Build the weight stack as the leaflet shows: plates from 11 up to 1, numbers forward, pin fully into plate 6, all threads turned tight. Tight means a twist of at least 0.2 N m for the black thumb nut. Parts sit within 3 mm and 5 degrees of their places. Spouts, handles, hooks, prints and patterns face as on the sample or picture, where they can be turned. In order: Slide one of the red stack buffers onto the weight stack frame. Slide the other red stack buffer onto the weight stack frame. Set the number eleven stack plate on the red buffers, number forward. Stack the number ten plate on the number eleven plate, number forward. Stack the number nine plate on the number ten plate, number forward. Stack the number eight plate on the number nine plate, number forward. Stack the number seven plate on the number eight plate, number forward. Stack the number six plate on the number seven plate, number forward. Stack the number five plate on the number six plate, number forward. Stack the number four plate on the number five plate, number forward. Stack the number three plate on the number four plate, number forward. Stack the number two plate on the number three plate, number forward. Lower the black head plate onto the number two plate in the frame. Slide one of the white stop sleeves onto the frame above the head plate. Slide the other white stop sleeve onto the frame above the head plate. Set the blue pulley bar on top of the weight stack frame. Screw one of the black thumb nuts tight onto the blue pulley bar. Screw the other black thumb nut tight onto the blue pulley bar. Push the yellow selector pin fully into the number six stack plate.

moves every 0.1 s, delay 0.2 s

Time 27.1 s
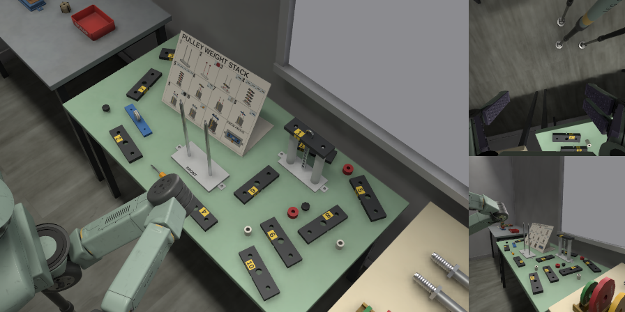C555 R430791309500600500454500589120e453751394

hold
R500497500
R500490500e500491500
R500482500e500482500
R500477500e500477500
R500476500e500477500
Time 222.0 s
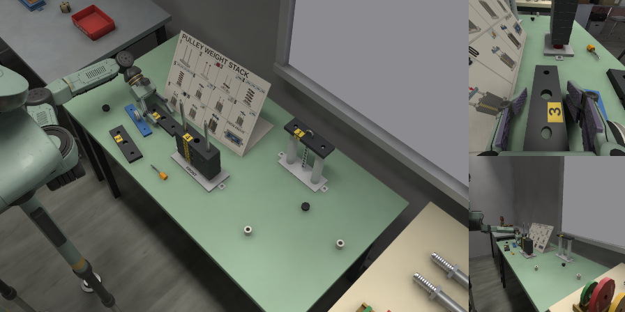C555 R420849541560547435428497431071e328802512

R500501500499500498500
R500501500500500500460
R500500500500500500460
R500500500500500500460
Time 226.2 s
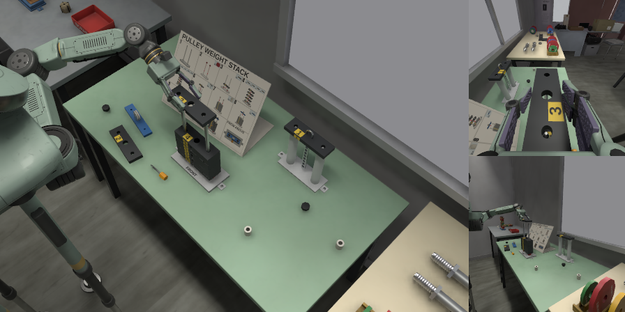C555 R456767489562543434427499431054e331760516

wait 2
R501503499
R502508498
R502512498
R500513499
R499513500
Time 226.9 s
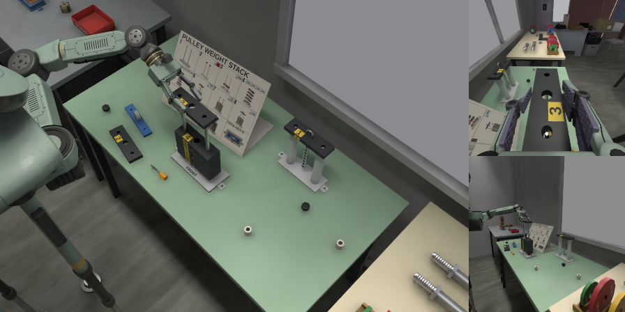C555 R457770488562542434427499431054e331762517

R499515500
R499522500
R499532500e496514500
R499539501
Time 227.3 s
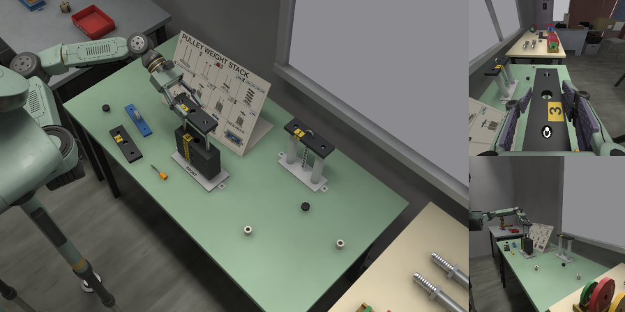C555 R457778488562543434427499431054e331766517

R499544500
R499543500
R499541500
R499530501
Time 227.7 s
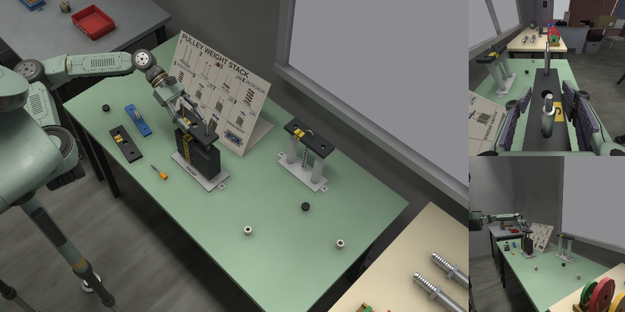C555 R457797488562542434427499431054e330775517

R499520500
R499512500
R499508500
hold
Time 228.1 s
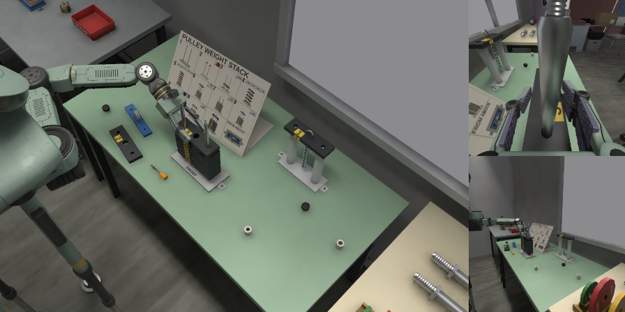C555 R457808488562542434427499431054e330781517

hold
R499501500500500500513
hold
hold
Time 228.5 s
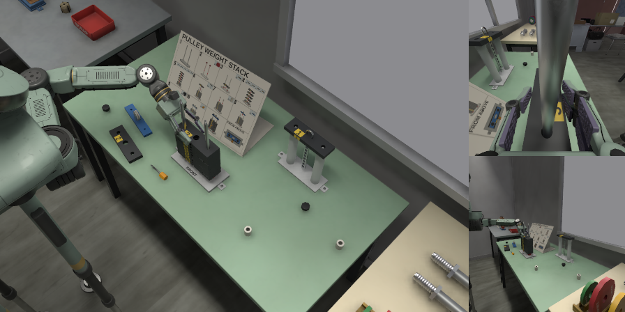C555 R457808488562542434427499431056e330782517

hold
R499499501
R495494505e495495498
R489488511500500500507e491493496
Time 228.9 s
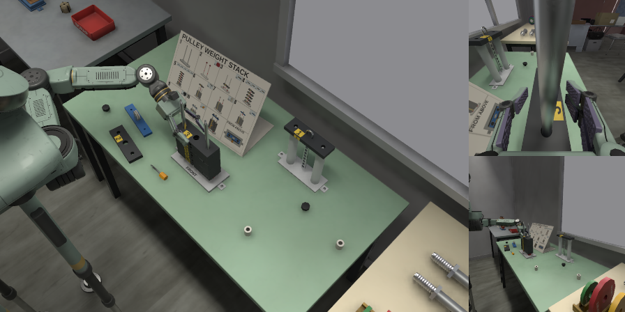C555 R457808488562542434427499431068e329782517

R484483517e488491494
R481481520
R475483521
R469490520500501500500
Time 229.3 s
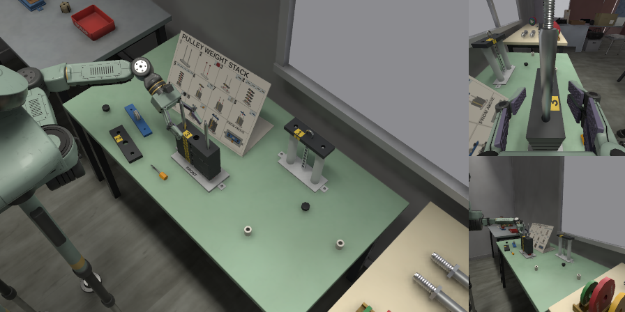C555 R451802494562542434427499431075e325779515

R460503517500503500500
R452516514500504500500
R448525512501504501500e471511478
R447529512503505503500e474507479
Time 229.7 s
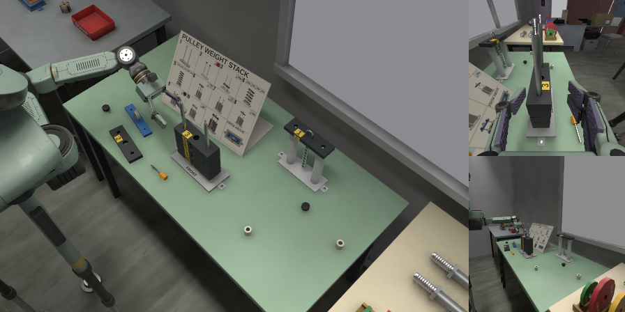C555 R435803501560542432426499433074e315782508

R448531512505506505500e479501482
R448532513506506505500e482499483
R447533515504505504500e482502482
R449532515501505502500
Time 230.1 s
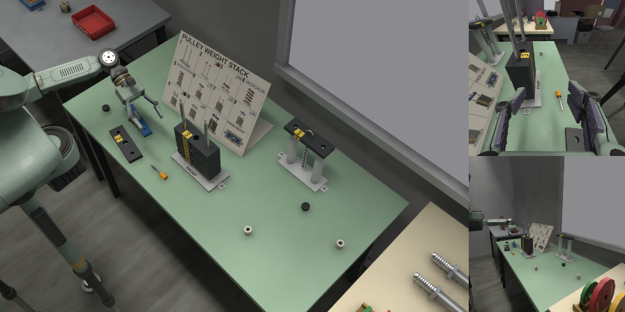C555 R413815507553549431421499438074e305784499

R452533515498505499500
R457532514495504497500
R466532511495503497500
R477529508496502498500
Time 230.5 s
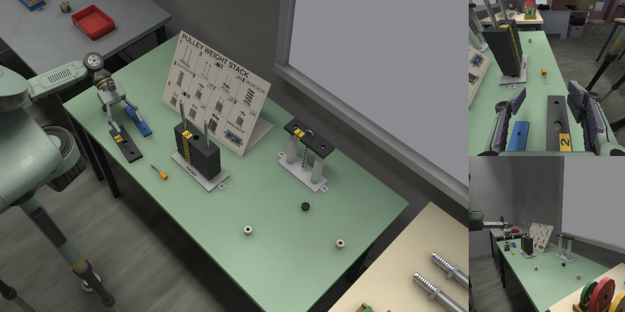C555 R393828513550546427418499443074e300790493

R488523504
R495516502499501500500
R499509500
hold
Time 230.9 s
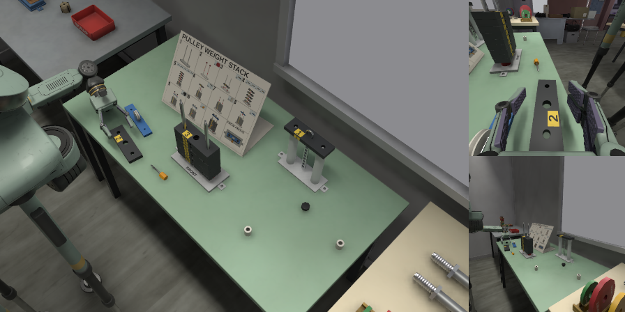C555 R386837515550542424417499444074e300796492

hold
hold
R502510498e501503500
R504519496e502506500
R504523494
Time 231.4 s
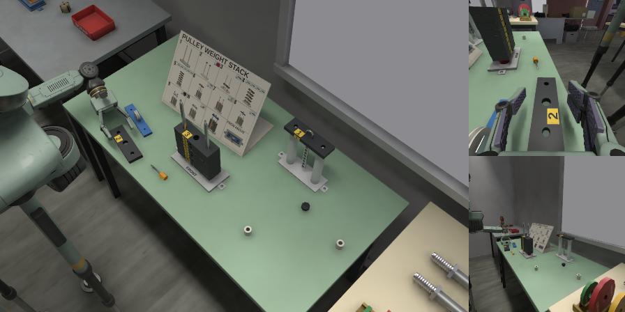C555 R386839515550542424417499445074e301797492

R503520495
R502513497
R501506499
hold
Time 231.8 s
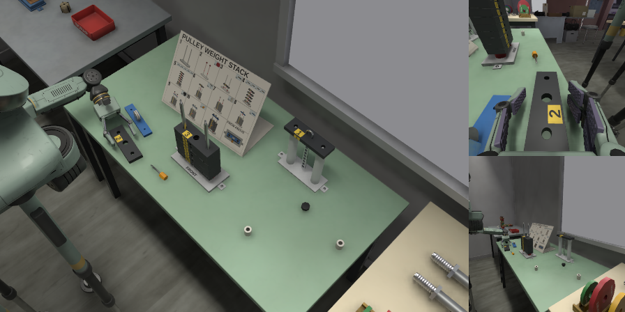C555 R388847513550542424417499445074e302801492

hold
R500500500500500500460
R500500500500500500460
R500500500500500500460
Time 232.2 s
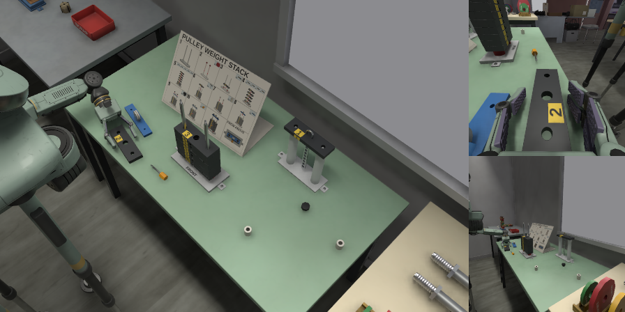C555 R388848513550542424417499445074e302801492

R500500500500500500460
R500500500500500500460
R500500500500500500490
R500500500500500500490
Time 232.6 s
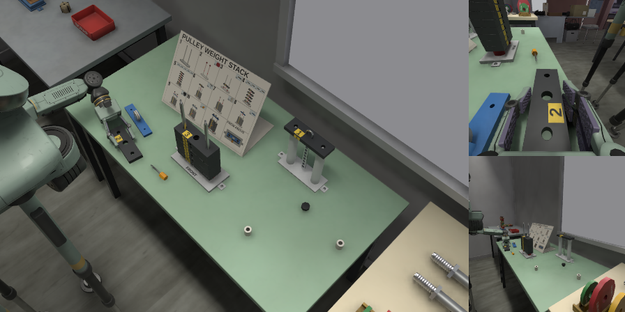C555 R388848513550542424417499445054e302801491

R500500500500500500490
hold
hold
hold
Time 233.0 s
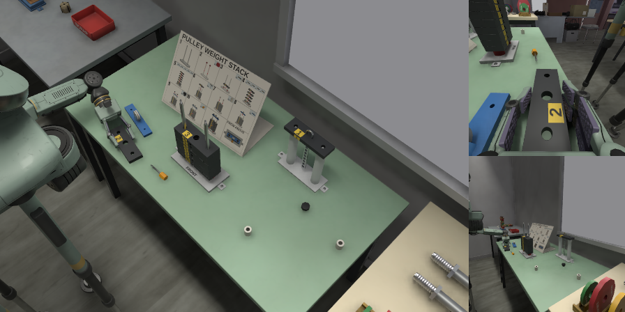C555 R388848513550542424417499445054e302801491

hold
R500490500
R501478500
R504461498
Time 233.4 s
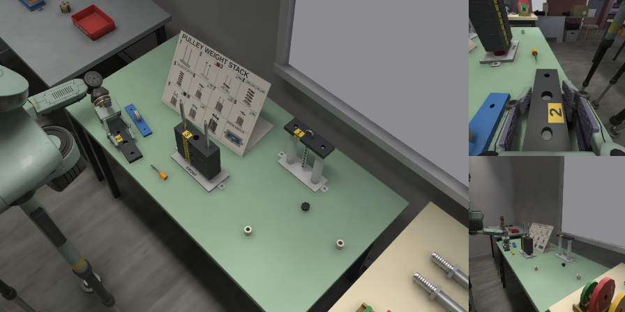C555 R388848513550543424417498445054e301801491

R508451495500499499500
R517445489e495477501
R526442484499498499500e497476503
R532442481e501475507
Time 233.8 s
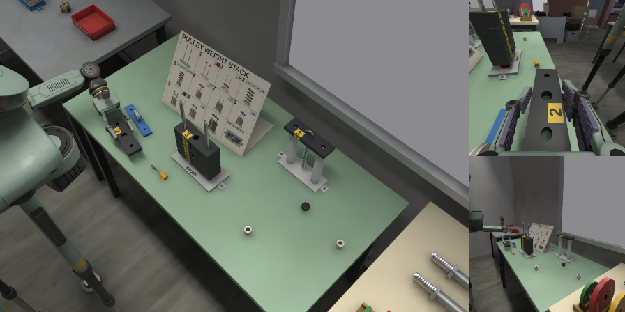C555 R391830511550543425417499444054e299793491

R533443481499498499500e503476508
R533442483499497499500e505476509
R533441483499497499500e508474511
R531442485499497499500
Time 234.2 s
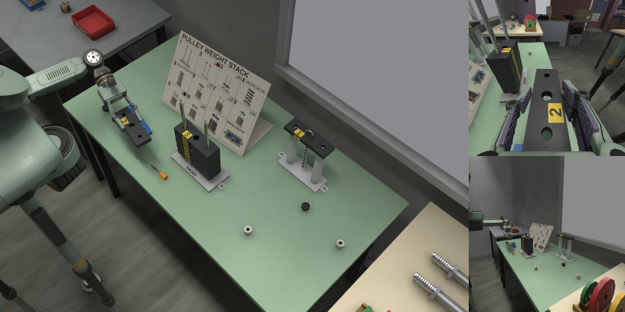C555 R405806503553543427419499441054e300782494

R532441485499497499500e512471512
R534442486499497499500e516469514
R537445487499497499500e519469515
R542449488499496499500e524471517
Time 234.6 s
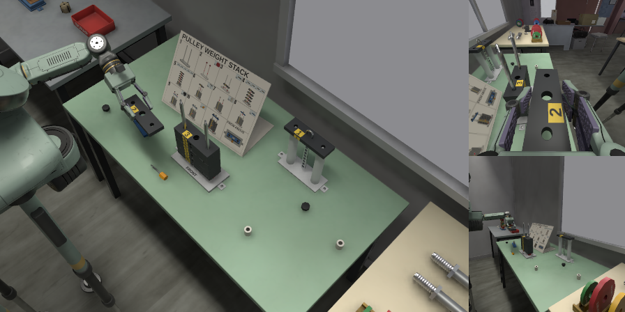C555 R419783496555544429422498438054e305769500

R548455489499496499500e530471519
R554465490499496499500e537473521
R556476492499496499500e540478521
R551487494500496499500e537485518
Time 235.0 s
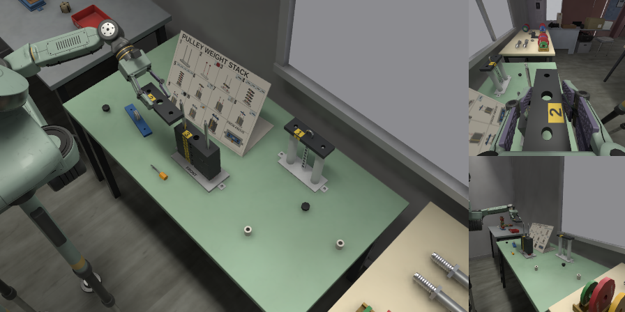C555 R438765491559543432425498434054e318756507

R541498495500497499500e530492514
R526506498e518499509
R512509501e507504505
R503507502e501505502
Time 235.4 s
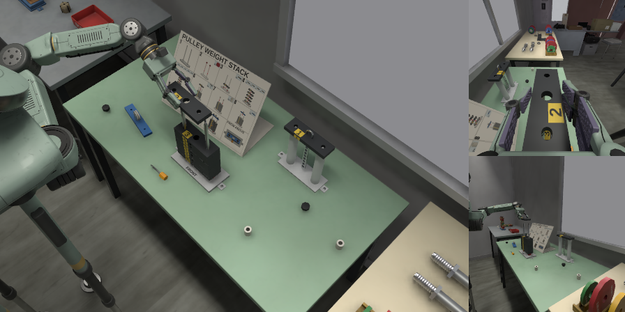C555 R456764488561543433427498432054e330751513

Re498502500
hold
hold
R500498501499500499500
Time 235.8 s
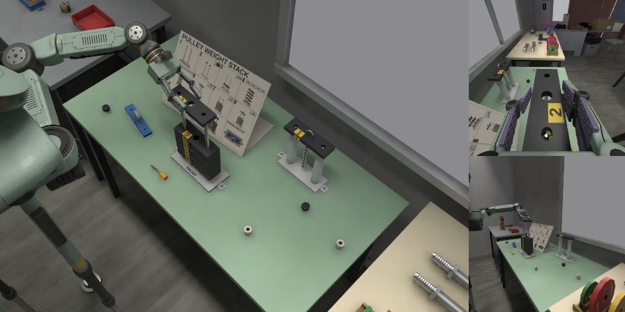C555 R457766488561543434427499431054e331752514

hold
hold
R500503499
R501509498
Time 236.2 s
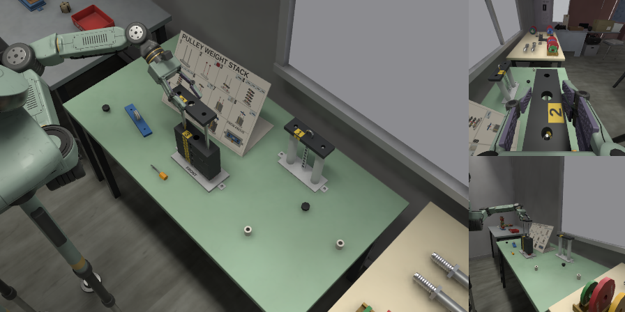C555 R457766488562543434427498432054e331753514

R501513498
R500513500
R499512500
R499513500
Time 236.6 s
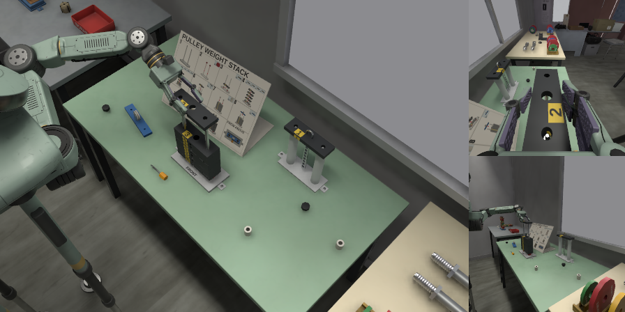C555 R458772488562542434427499431054e331755515

R499518500
R499526501e497510501
R499535501
R499541500
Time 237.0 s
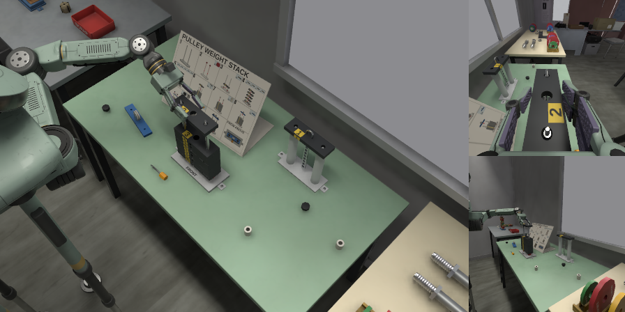C555 R458780488562542434427499431054e330759516

R499541500
R499536500
R499527500
R499518500
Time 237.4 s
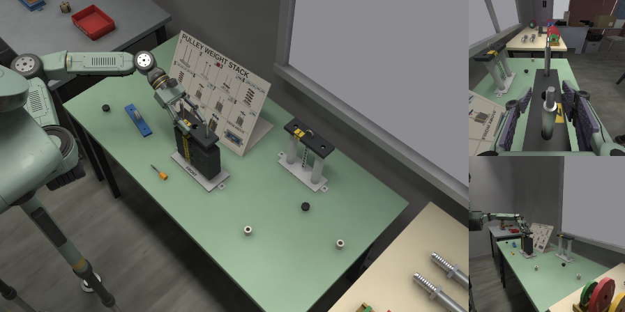C555 R458798488562542434427499431054e330768517

R499511500e499501500
R499506500
R499502500
hold
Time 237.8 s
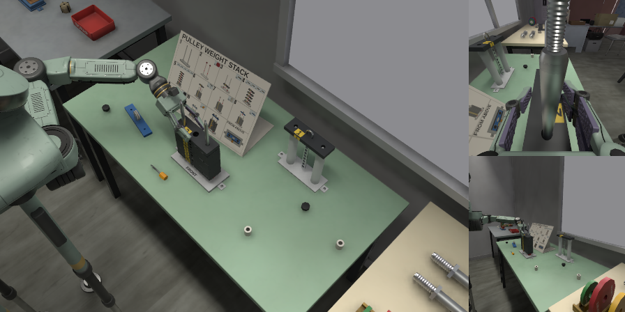C555 R458804488562542434427499431054e330770517

hold
R500501500500500500513
hold
hold
hold
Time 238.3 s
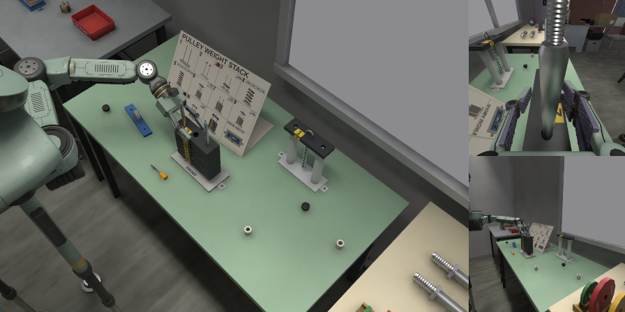C555 R458804488562542434427499431059e330771517

hold
hold
R497497503
R491490509
R485483516500500500507
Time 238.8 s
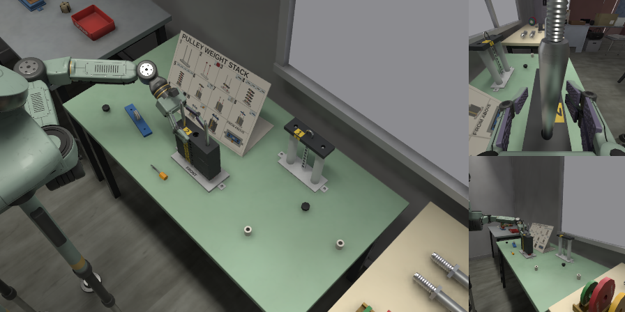C555 R457804488562542434427499431067e330771517

R481479520
R483474517
R490467509501500500500
R501459496
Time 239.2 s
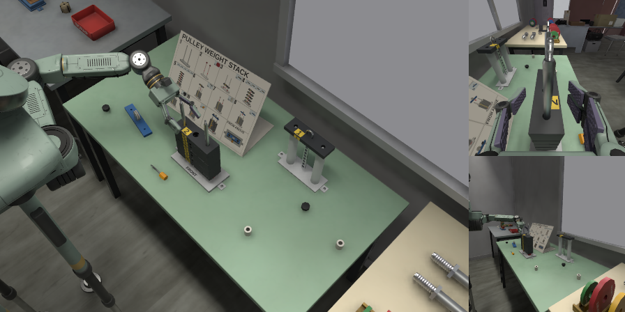C555 R450796495562542434427499431074e325768514

R513452483501500501500e510469500
R525452474e521464503
R536454472
R546463476
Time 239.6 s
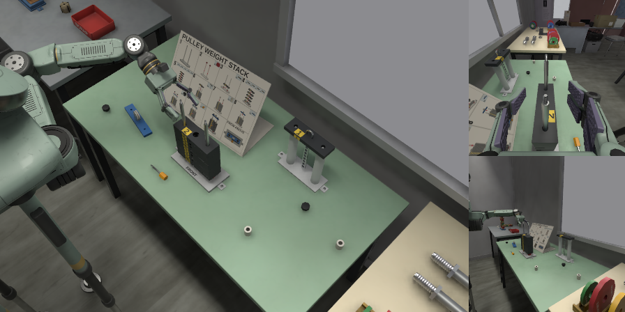C555 R455777490561544435427499431074e328756514

R555471480
R560482486e556484511
R565490490499499498500e561489509
R567499494e562497507
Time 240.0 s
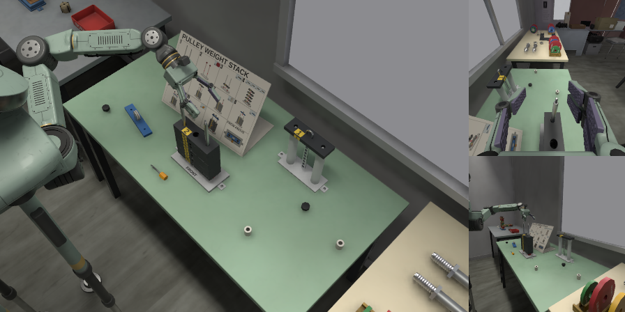C555 R476764481561544434427499432074e349747518

R566505498499499498500e562505505
R565510500e562510502
R564516502e561513498
R565521504500499499500e562517494
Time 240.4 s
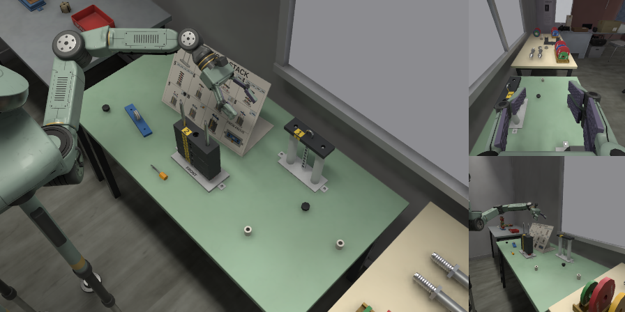C555 R503765479562542433427499432074e376747520

R562525507e559518490
R559529508
R556532508
R549534507501499500500
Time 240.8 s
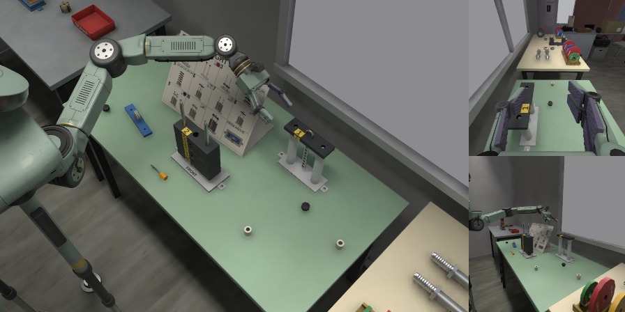C555 R530774481562541433427499432074e402755516

R539533506
R525528505
R514522503
R506515502501499500500
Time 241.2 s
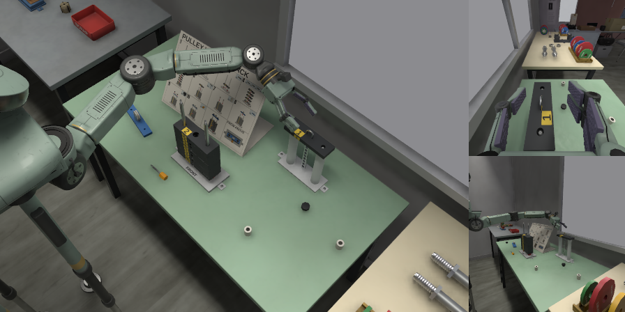C555 R546786483562542433427499432074e419764509

hold
hold
hold
hold
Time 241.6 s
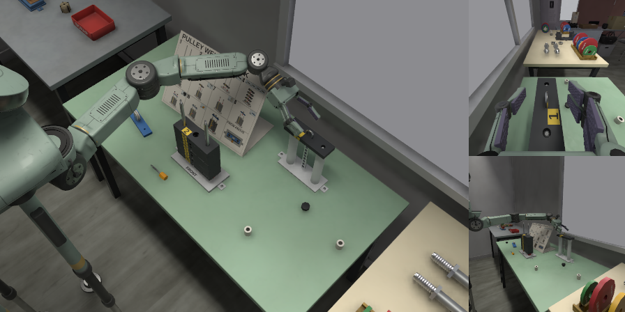C555 R548790484562542434427500431074e420766508

R502510498
R503520497
R504524496
R504519496500499500500
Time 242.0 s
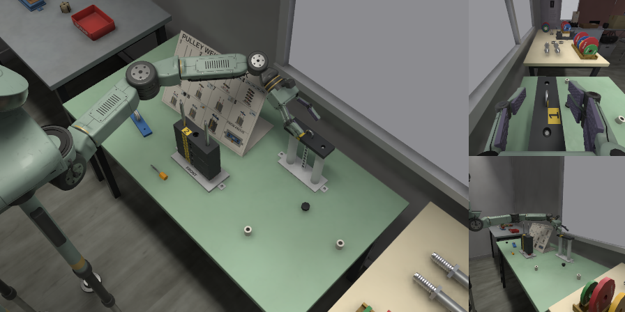C555 R548794483562542434427500431074e421768508

R502512497
R500506499
hold
R500501500
